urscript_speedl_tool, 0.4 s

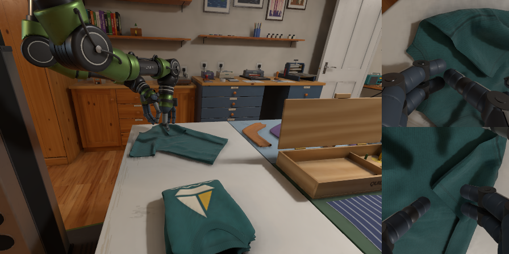R -87 300 774, 6 95 30, 17 -31 94, 34, tips 0 -26 145, 12 25 146, -12 25 147. L -162 313 852, 28 94 -17, 81 -33 -49, 0, tips 0 7 145, 12 -8 146, -12 -7 146. Base. Camera 362, 1 37 93, 100 -3 0

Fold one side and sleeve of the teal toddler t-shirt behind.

speedl(in_tool([0.000, -0.005, 0.031, -0.12, 0.01, 0.35]), a=5) # right
rq_move(187) # right
set_thumb([0.000, 0.000, 0.000]) # right
set_index([0.000, 0.000, 0.000]) # right
set_middle([0.000, 0.000, 0.000]) # right
speedl(in_tool([-0.010, -0.012, 0.033, 0.01, 0.00, 0.02]), a=5) # left
rq_move(255) # left
set_thumb([0.000, -0.022, -0.009]) # left
set_index([0.000, 0.016, -0.006]) # left
set_middle([0.000, 0.018, -0.006]) # left
set_base([0.000, 0.000, 0.000])
